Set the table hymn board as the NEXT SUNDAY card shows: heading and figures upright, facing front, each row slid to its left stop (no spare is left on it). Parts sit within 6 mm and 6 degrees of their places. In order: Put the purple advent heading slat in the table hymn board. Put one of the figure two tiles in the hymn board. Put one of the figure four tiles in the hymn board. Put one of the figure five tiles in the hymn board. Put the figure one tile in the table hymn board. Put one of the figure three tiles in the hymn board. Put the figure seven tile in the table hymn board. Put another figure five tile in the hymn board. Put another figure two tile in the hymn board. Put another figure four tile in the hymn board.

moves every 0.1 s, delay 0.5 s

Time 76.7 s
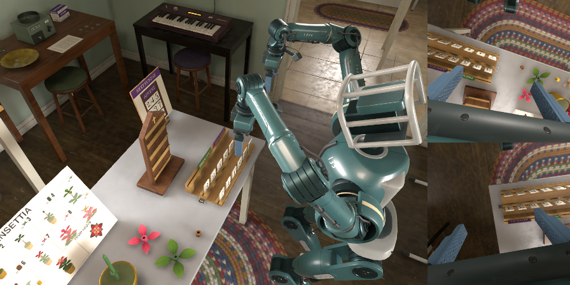C546 R556687509500600500464500407110e626651528 L523683424500600500465500406110e550640355

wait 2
R501499502500501500500
R503498506500504501500
R505497509500506502500
R507495512500508502500e513500501
R509494515500510503500e516499501
R511494518499512504500e519501503
R514494521498515504500e522503503
R517494523498516504500e524505503
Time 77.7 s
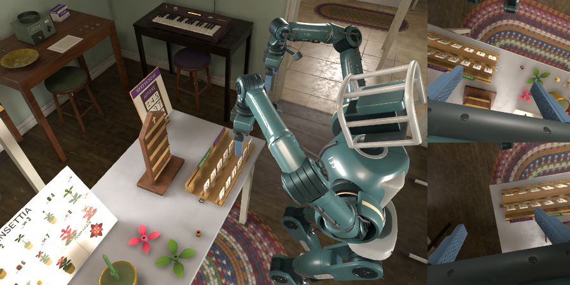C546 R557686511499600500459500409110e628652529 L523683424500600500465500406110e550640355

R518494523497517504500e525506504
R520495524496519505500e527508504
R521497526495520505500e529512505
R522500526494521506500e528515505
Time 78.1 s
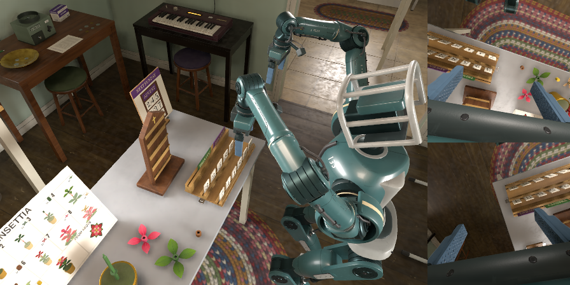C546 R562684519494600499443495418110e636652530 L523683424500600500465500406110e549640355

R523502525492521506500e529518505
R522505523491520505500e526521506
R521508521490521505500e524524507
R518511519488520505500e522527507
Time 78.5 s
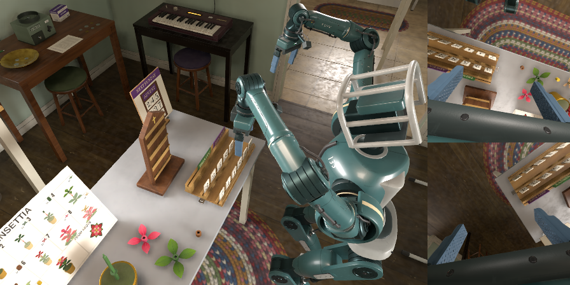C546 R571682530485599496423486438110e648656532 L523683424500600500465500406110e549640355

R515514516487519505500e518529507
R511517512486517504500e515530507
R506518509485516503500e509530508
R501519505484514502500e504532509
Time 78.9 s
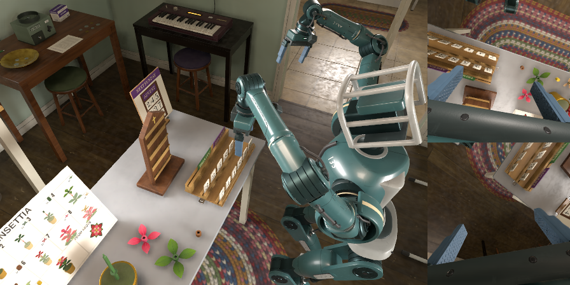C546 R581684540474596489409472469110e660666535 L523683424500600500465500406110e549640355

R496519501484512501500e499531509
R491518497485511500500e495531509
R487516494486509499500e491529509
R483514491486507499500e486525510
